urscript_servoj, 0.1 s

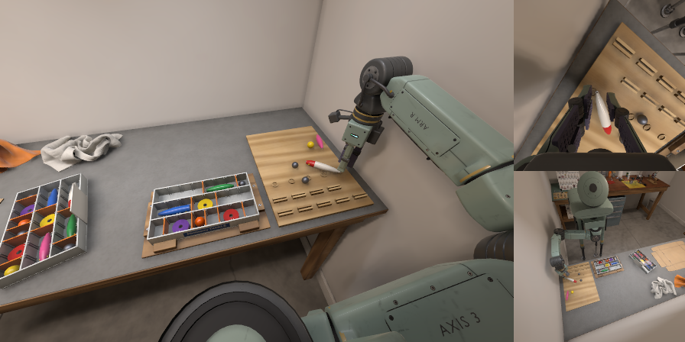R joints 96 102 -77 96 -76 101 -34, 573 -373 864, 0 1 -100, -59 81 1, 24. Torso joints 530. Base. Head -14 46. Camera 234 -20 1260, 67 -17 -72, -24 -97 0
servoj([1.6841, 1.7883, -1.3516, 1.6697, -1.3216, 1.7643, -0.5909])
rq_move(205)
set_torso([0.530])
set_base([0.000, 0.000, 0.0000])
set_head([-0.2454, 0.8035])

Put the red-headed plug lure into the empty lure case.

servoj([1.6823, 1.7867, -1.3549, 1.6696, -1.3300, 1.7585, -0.5965])
set_base([0.000, 0.000, -0.0001])
set_head([-0.2443, 0.8029])
